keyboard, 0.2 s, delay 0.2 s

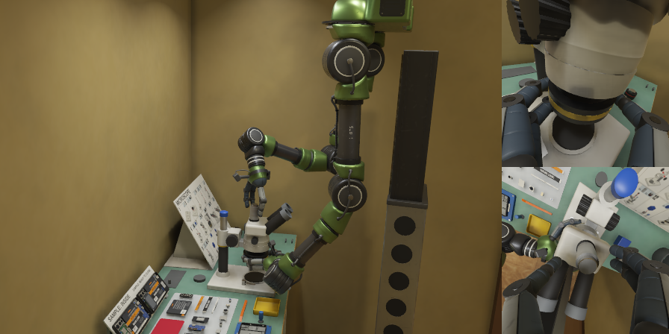R 28 526 1575, -3 100 3, -39 -5 92, 71, tips 0 -44 146, 12 43 147, -12 45 147. L 42 708 1573, -53 16 83, 83 -10 55, 71, tips 0 45 145, 12 -53 146, -12 -32 145. Base. Camera 1591, 1 23 97, 100 -3 0

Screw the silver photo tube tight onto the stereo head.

R> x15 thumb 0 3 0 index 0 -3 0 middle 0 -2 0 L> x15
